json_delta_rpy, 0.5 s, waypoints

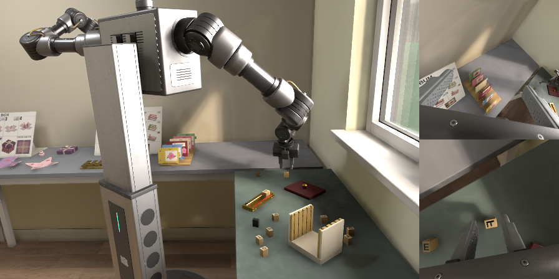R 551 -288 815, 31 13 -94, 39 -92 0, 36. L 297 534 1374, 74 -29 -60, -24 -96 16, 110. Base. Camera -686 -957 1370, 70 65 -28, 67 -74 -5

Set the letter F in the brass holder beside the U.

{"right": {"position": {"x": 1.0, "y": -0.2, "z": -27.0}, "rotation": {"roll": 0.0, "pitch": -0.1, "yaw": -0.1}}, "left": {"position": {"x": 0.2, "y": -0.1, "z": 0.0}}}
